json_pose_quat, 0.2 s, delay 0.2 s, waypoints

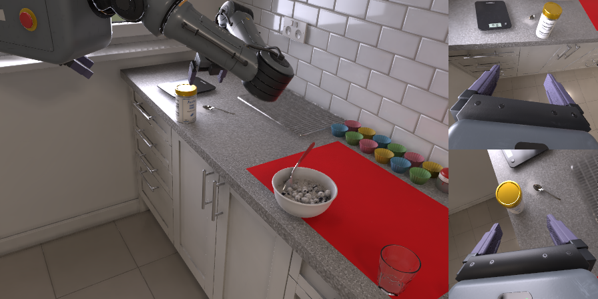R 420 -238 1110, 39 39 -84, 70 -71 -1, 94. L 339 188 1091, 47 -58 -66, -79 -62 -2, 94. Base. Camera -718 -775 1581, 80 32 -51, 40 -92 5
{"right": {"position": [0.420, -0.238, 1.110], "rotation": [0.111, -0.888, -0.361, -0.263], "gripper": 0.094}, "left": {"position": [0.339, 0.188, 1.091], "rotation": [0.173, 0.817, -0.402, 0.375], "gripper": 0.094}, "base": [0.000, 0.000, 0.000]}

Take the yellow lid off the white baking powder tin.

{"right": {"position": [0.446, -0.167, 1.101], "rotation": [0.093, -0.902, -0.342, -0.246]}, "left": {"position": [0.361, 0.095, 1.068], "rotation": [0.198, 0.783, -0.402, 0.432]}}
